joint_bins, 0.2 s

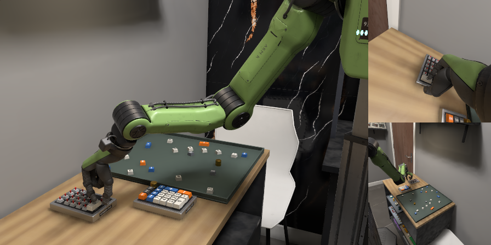R joints 12 28 86 -84 71, 498 -419 54, 4 13 -99, 32 -94 -11, 12, tips 15 28 124, 15 67 126, 7 44 74, -10 40 66. Torso joints 767. Base. Camera 830 326 500, -59 -75 -31, -79 62 1

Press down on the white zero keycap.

123 133 139 124 128 36 129 128 129 128 128 128 128 128 128 128 128 128 128 128 128 128
